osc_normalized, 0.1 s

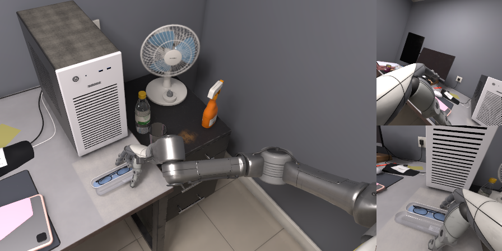R 724 156 21, 0 45 -89, 100 -4 -2, 58, tips 11 2 134, 16 104 136, 7 47 80, -11 44 71. L 409 431 289, 82 -38 -43, -54 -77 -34, 104, tips 9 10 133, 25 -112 135, 7 -113 135, -11 -113 131. Camera 158 397 913, 52 -45 -73, -58 -81 9

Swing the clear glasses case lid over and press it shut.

[0.000, 0.000, 0.000, 0.000, 0.000, 0.000, -0.17, 0.002, 0.006, 0.007, 0.000, 0.002, 0.009, 0.006, 0.000, 0.003, 0.000, 0.006, 0.002, 0.000, 0.000, 0.000, 0.000, 0.000, 0.000, -1.00, 0.000, 0.000, 0.000, 0.000, 0.000, 0.000, 0.000, 0.000, 0.000, 0.000, 0.000, 0.000]
